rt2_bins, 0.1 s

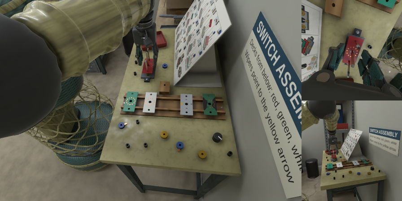R 552 5 68, -1 0 -100, -100 5 1, 51. Camera 643 -550 521, -11 59 -80, 99 7 -8

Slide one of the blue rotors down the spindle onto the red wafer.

0 129 127 145 128 128 128 169
